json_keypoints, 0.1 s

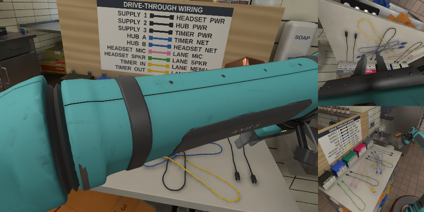R 337 -501 204, 48 11 -87, -23 97 0, 27. Base. Camera -28 -227 490, 88 -14 -46, -12 -99 6
{"arm": {"points": [279.2, -514.1, 307.8, 342.6, -523.4, 203.6, 331.9, -477.6, 203.6]}, "base": [0.0, 0.0, 0.000]}

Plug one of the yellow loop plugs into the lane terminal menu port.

{"arm": {"points": [330.8, -486.4, 287.1, 395.1, -489.4, 183.1, 380.0, -444.9, 183.2]}, "base": [-0.1, 0.3, 0.000]}
